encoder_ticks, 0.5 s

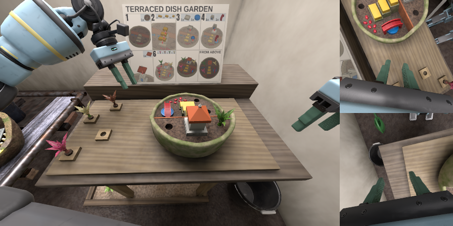R joints 143 62 -86 111 104 -105 41, 471 -322 147, 1 -2 -100, -19 98 -2, 62. L joints 131 40 -74 75 -62 104 -72, 566 211 162, -23 -41 -88, -89 45 2, 30. Torso joints 258. Base. Head 9 46. Camera 238 12 378, 69 11 -72, 16 -99 0
3675,2753,1074,3314,3230,848,2509,62,3540,2500,1201,2906,1339,3229,1228,30,258,0,0,2048,2150,2572

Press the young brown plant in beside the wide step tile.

3672,2753,1072,3315,3228,850,2509,62,3517,2632,1186,2862,1302,3211,1173,30,259,0,0,2048,2150,2572
